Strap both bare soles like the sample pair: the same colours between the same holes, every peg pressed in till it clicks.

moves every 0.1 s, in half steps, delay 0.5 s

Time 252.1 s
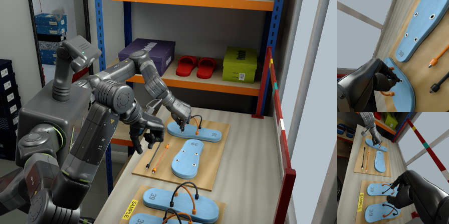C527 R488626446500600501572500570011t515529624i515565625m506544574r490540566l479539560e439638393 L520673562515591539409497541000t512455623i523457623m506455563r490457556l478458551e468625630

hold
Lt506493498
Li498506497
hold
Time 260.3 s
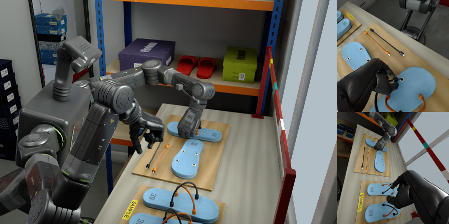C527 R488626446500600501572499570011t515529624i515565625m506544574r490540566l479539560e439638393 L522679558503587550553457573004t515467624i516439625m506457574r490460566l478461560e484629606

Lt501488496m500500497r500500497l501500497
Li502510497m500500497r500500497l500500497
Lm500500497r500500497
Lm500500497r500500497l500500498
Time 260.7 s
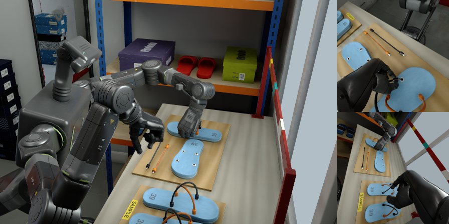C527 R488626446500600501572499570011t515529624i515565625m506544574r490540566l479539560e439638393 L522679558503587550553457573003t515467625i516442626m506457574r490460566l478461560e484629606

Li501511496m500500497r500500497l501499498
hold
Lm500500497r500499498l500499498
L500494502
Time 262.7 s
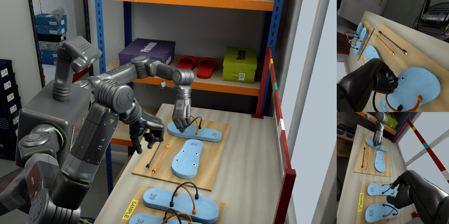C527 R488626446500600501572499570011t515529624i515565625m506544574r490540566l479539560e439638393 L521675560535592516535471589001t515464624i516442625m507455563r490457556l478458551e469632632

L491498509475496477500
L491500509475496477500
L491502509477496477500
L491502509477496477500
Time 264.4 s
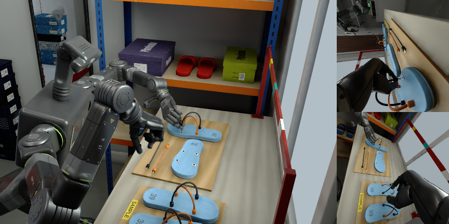C527 R488626446500600501572500570011t515529624i515565625m506544574r490540566l479539560e439638393 L519674564575563480522506597001t515464624i516442625m507455563r490457556l478458551e438646654

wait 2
L498500502
L496504501498500500500
L496506501
L498506500
L498506500t502490497
L498508500
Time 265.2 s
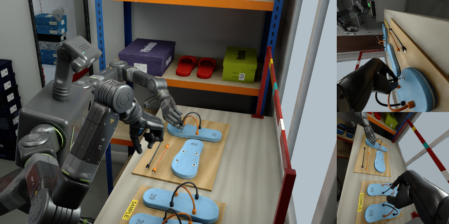C527 R488626446500600501572500570011t515529624i515565625m506544574r490540566l479539560e439638393 L519674564575563480522506597001t515464624i516442625m507455563r490457556l478458551e438646654

hold
hold
hold
L500500502496500501500t503483494i503516494l500500501
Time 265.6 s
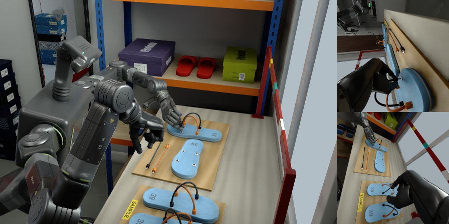C527 R488626446500600501572500570011t515529624i515565625m506544574r490540566l479539560e439638393 L518676564575563479522506597001t515464624i516442625m507455563r490457556l478458551e438646654

L500502502494500501500t504479492i504520492
Li504521491
L498502502
Li500523490l500500499
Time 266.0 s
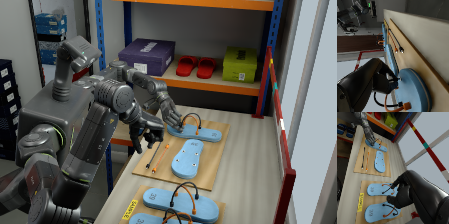C527 R488626446500600501572500570011t515529624i515565625m506544574r490540566l479539560e439638393 L518677564575563479522506597001t515464624i516442625m507455563r490457556l478458551e438647654

hold
hold
Lt505480492i504521491
hold
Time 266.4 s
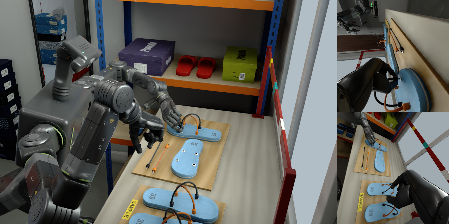C527 R488626446500600501572499570011t515529624i515565625m506544574r490540566l479539560e439638393 L518677564575563477522509597000t515462624i520441626m507455563r490457556l478458551e437647654

L498500500498500504500
L500502502493500511500
L502504502490500513500
L500506502493500509500
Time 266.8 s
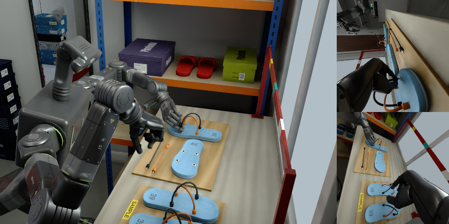C527 R488626446500600501572500570011t515529624i515565625m506544574r490540566l479539560e439638393 L518677564574563477522509597000t515463624i516442625m507455563r490457556l478458551e437647654

L498508502494502503500
L498510502
L498510502496500501500
L498508500
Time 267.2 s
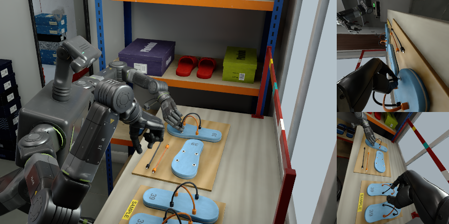C527 R488626446500600501572500570011t515529624i515565625m506544574r490540566l479539560e439638393 L519677564572565475521513597000t515463624i516442625m507455563r490457556l478458551e437647654

hold
hold
L498502500506500501500t505482493i503520492
L498498498510500499500t504487496i502514495e508488497
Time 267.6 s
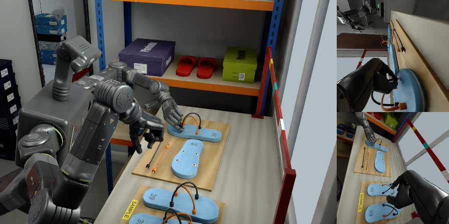C527 R488626446500600501572500570011t515529624i515565625m506544574r490540566l479539560e439638393 L519678565571565472521518596000t515463624i516442625m507455563r490457556l478458551e437648654

L498498498t501496499i501505499
Lt499500500i500499500
Lt499501500i500499500
Lt500501500i500499500
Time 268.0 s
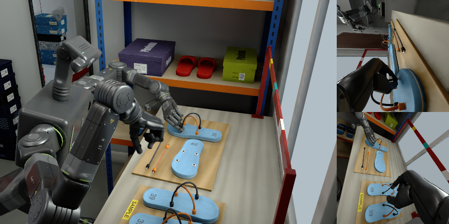C527 R488626446500600501572500570011t515529624i515565625m506544574r490540566l479539560e439638393 L519678565570565472521519596000t515463624i516442625m507455563r490457556l478458551e437648655

Lt501502500i500498500
Lt501503499i500497499
hold
Lt500503500i500499500m500499503r500501502l500501501
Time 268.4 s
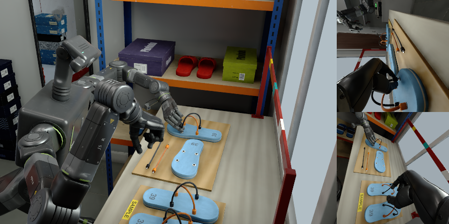C527 R488626446500600501572500570011t515529624i515565625m506544574r490540566l479539560e439638393 L519678564571566475521514597002t514464624i516440626m507455563r490457556l478458551e437647654

Lm500500505r500502506l501502505
L498496500502500500500t500502501m500501508r500501504l501501504
L496488499506500499500m500501505r500503504l501501505
L496480498510500497500r500502504l501501504
L498478498513500496500i499500500m499500502l501501504
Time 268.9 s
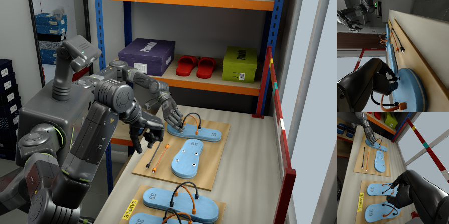C527 R488626446500600501572500570011t515529624i515565625m506544574r490540566l479539560e439638393 L519678564570566475521514597006t515467624i516437625m507455563r490457556l478458551e437647654

L498482498511500495500l500500502
L498488498506500497500m500500502r500499502l500500501
Lm500500502
hold
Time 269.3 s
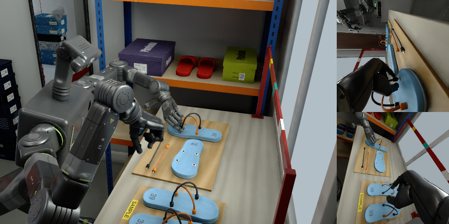C527 R488626446500600501572500570011t515529624i515565625m506544574r490540566l479539560e439638393 L519677564570567476521513597009t515470624i516437625m507456570r490459561l478460555e438646654

Lt500497500i500503500
Lt500494500i500505500m500500501
hold
Lt500495500i501505500
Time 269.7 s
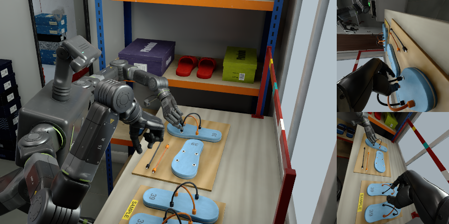C527 R488626446500600501572500570011t515529624i515565625m506544574r490540566l479539560e439638393 L519674564572566481521505598009t515470625i515436625m506456572r490460565l478461559e439645654

Lt500495500i501505500
Lt500495500i500505500
Lt500494500i500506500
Lt500492499i501507499
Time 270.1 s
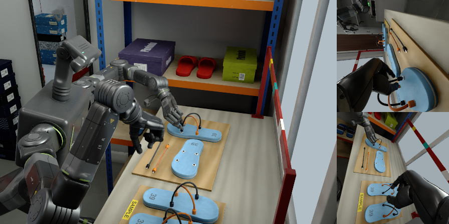C527 R488626446500600501572500570011t515529624i515565625m506544574r490540566l479539560e439638393 L519674564572566481521505598005t515467625i515439626m506456574r490460566l479461559e439645654

Lt500491499i501508498
Lt501493498i501507498
Lt501488496i502511497m500500498r500500499l500500499
Lt502484494i503516494m500500497r500500497l501500497
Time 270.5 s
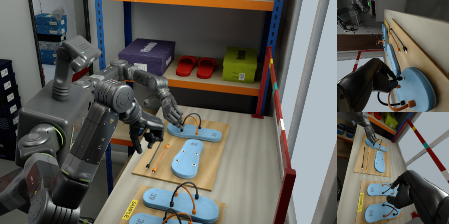C527 R488626446500600501572500570011t515529624i515565625m506544574r490540566l479539560e439638393 L519674564572566481521505598000t515463625i516444626m506456574r490460566l479461559e439645654

L500500500502500500500t502483494i503516494m500500497
L498500500506500499500m500500497r500500497l501499497
L498502500508500499500m500500497r500500497
L498502500506500499500m500500497l500500498
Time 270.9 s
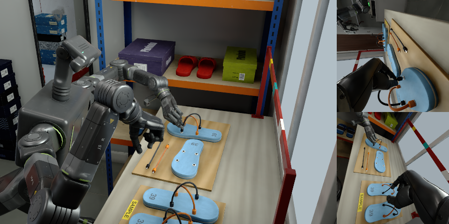C527 R488626446500600501572500570011t515529624i515565625m506544574r490540566l479539560e439638393 L519674564572566481521505598000t514462626i516444627m506456574r490460566l479461559e439645654

Lm500500497r500500497l500500498
Lm500500497l500500498
Lm500500497r500499497l500499498
Lm500500497l500499498
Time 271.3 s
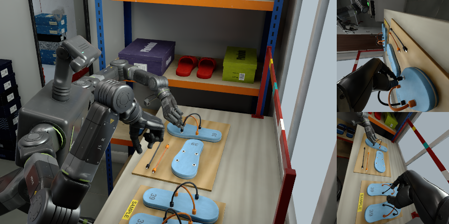C527 R488626446500600501572500570011t515529624i515565625m506544574r490540566l479539560e439638393 L519674564573566482521503598000t515462626i517445626m506456571r490460563l479461556e440645653

hold
Lm500499498r499499499l500499499
L496504501t502474490i504525490m500499500r499498500l500499500
L494508501498500502500t504463482i506536481
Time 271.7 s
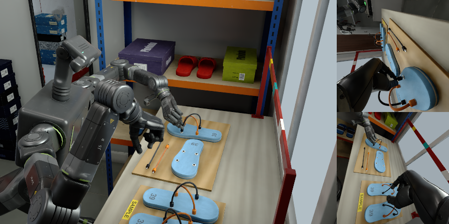C527 R488626446500600501572500570011t515529624i515565625m506544574r490540566l479539560e439638393 L519674564573566484521501598000t515462626i517445626m506456567r490460559l479460553e440644653

L494512503496500501500t505459478i508539477r500499500
L496516503496500501500m500500499r500499499
L498518502496500503500l500500499
L498520502
L498522502498502504500t505462481i507534481
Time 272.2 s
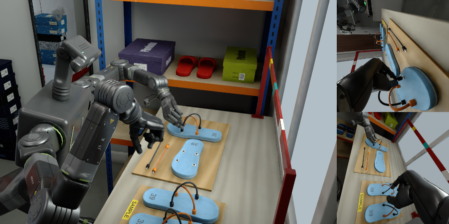C527 R488626446500600501572500570011t515529624i515565625m506544574r490540566l479539560e439638393 L519674564573566484521501598000t515462626i516446626m506455563r490458557l478459551e440644653

L498524502498502504500t504467485i506530485m500500501l501500500
L498524504t503473489i505525489r500501501l501500501
L498524504499500506500t502479492i503519492m500501502r500501502l501501502
Lt501484495i502514495m500501503r500501503l500501503
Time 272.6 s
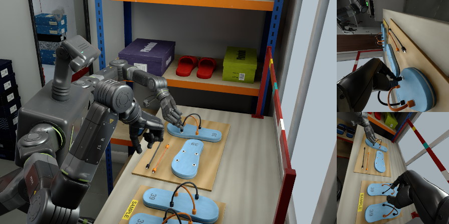C527 R488626446500600501572499570011t515529624i515565625m506544574r490540566l479539560e439638393 L518674564573565482521504598000t515462626i516447626m506455563r490457557l478458551e439645654

L500522502t500487496i500511496m500501504r500501503l500501503
Lm500500504r500501503l500501503
Lm500500503
Lt503487496i502514495
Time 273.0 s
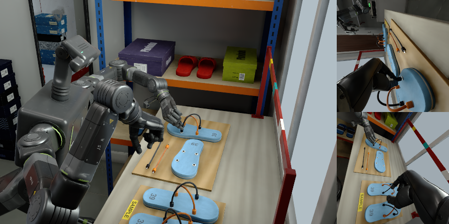C527 R487626446500600501572499570011t515529624i515565625m506544574r490540566l479539560e439638393 L518675564573565480522506597000t515462626i516446626m506455564r490457557l478458551e438646654

Lt504486496i503516495
Lt504485495i503517494l501500500
L500512502t504484495i503518494
L500506502t504483494i503519493m500500499
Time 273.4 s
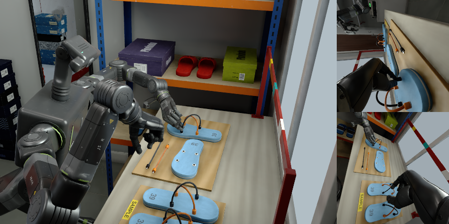C527 R487626446500600501572499570011t515529624i515565625m506544574r490540566l479539560e439638393 L518676564573566479521507597000t512461625i516444627m506456568r490459561l478460555e438646654

L500500502502500502500
L500498502t504489496i502513496m500500501r500500501l500500501
L500500502t503501498i500501498m500500504r500500502l500500502
Lt503510499i499492499m500500505l500501503
Lt503510500i499491499r500500502
